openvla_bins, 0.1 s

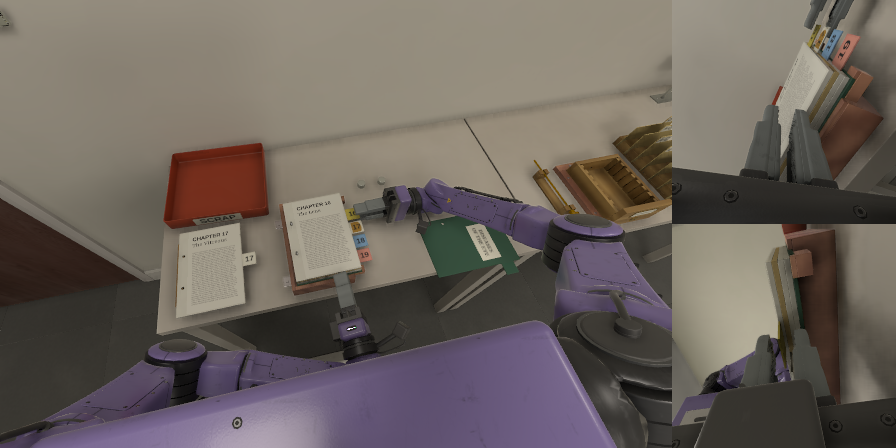R 57 -29 739, -97 20 -12, 0 49 87, 20. L 13 120 630, -24 -84 48, 21 44 87, 13. Base. Head -12 60. Camera 684, 0 -50 -87

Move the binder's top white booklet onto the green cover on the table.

127 128 128 128 128 128 53 128 128 128 128 128 128 34 128 128 128 128 128
